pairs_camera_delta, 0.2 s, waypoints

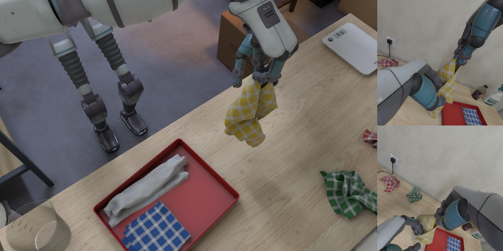R 155 -115 686, 0 50 86, 59 70 -41, 0, tips 21 50 153, 32 62 155, 7 58 153. L 143 -101 807, -44 89 16, -84 -46 27, 20, tips 21 -38 153, 30 -78 154, 6 -78 155. Base. Camera 1790, 0 -50 -87

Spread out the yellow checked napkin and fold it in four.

R: position x=+0 y=+0 z=+0 thumb thumb_x=+6 thumb_y=+33 thumb_z=-15 index index_x=-4 index_y=-24 index_z=-12 middle middle_x=+0 middle_y=-8 middle_z=-4 | L: position x=+0 y=+0 z=+0 grip=+1 thumb thumb_x=+0 thumb_y=+0 thumb_z=+0 index index_x=+0 index_y=+0 index_z=+0 middle middle_x=+0 middle_y=-1 middle_z=+0 | base forward=+0 left=+0 turn_left=+0.0
